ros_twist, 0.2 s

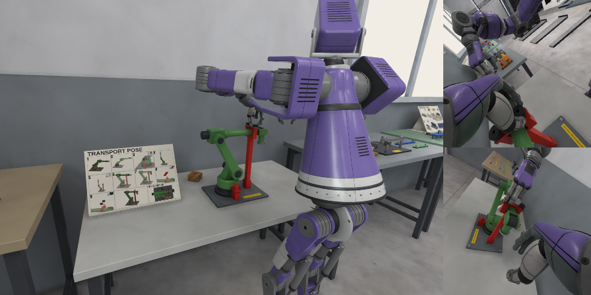R 459 -223 394, -1 -4 -100, 41 91 -4, 41, tips 15 19 124, 24 75 125, 6 75 126, -10 40 66. L 443 6 392, 0 -1 -100, 14 99 -1, 20, tips 15 -29 124, 24 -64 125, 6 -64 125, -10 -43 56. Base. Camera -557 675 614, 86 -42 -29, -42 -91 4

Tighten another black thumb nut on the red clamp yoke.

right_twist: {linear: {x: 0.000, y: 0.000, z: 0.000}, angular: {x: 0.00, y: 0.00, z: 0.00}}
right_gripper: {position: 0.041}
right_thumb: {thumb_x: 0.000, thumb_y: 0.000, thumb_z: 0.000}
right_index: {index_x: 0.000, index_y: 0.000, index_z: 0.000}
right_middle: {middle_x: 0.000, middle_y: 0.000, middle_z: 0.000}
right_ring: {ring_x: 0.000, ring_y: 0.000, ring_z: 0.000}
left_twist: {linear: {x: 0.001, y: 0.002, z: 0.005}, angular: {x: 0.04, y: 0.01, z: 0.13}}
left_gripper: {position: 0.006}
left_thumb: {thumb_x: -0.008, thumb_y: 0.069, thumb_z: 0.022}
left_index: {index_x: 0.008, index_y: -0.039, index_z: 0.013}
left_middle: {middle_x: 0.001, middle_y: -0.031, middle_z: 0.014}
left_ring: {ring_x: 0.000, ring_y: 0.000, ring_z: 0.000}
cmd_vel: {linear: {x: 0.000, y: 0.000}, angular: {z: 0.00}}
